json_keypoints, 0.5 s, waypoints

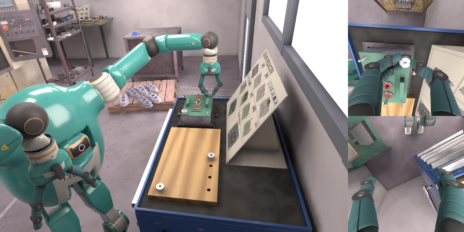R 367 -149 1074, 0 0 -100, 0 100 0, 126, tips 0 -75 146, 12 74 147, -12 74 147. L 353 593 1039, 0 0 -100, 90 44 0, 15, tips 0 16 145, 12 -16 146, -12 -15 146. Base. Camera 842 -281 1534, -54 66 -52, 80 59 -8
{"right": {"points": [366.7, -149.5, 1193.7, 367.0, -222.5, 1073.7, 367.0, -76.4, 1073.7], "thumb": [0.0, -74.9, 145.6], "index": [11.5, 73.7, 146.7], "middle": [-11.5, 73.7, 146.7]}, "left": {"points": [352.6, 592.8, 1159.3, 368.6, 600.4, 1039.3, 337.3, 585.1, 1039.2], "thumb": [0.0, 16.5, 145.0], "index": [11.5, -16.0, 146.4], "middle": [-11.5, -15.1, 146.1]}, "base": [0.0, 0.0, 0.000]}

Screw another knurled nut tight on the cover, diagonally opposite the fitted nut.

{"right": {"points": [366.8, -149.4, 1193.3, 367.1, -222.4, 1073.3, 367.0, -76.3, 1073.3]}, "left": {"points": [352.9, 591.9, 1160.2, 361.1, 585.6, 1040.2, 344.4, 597.9, 1040.2], "thumb": [0.0, 1.5, 138.9], "index": [11.5, -3.8, 142.0], "middle": [-11.5, -4.6, 142.3]}, "base": [0.1, 0.0, 0.000]}
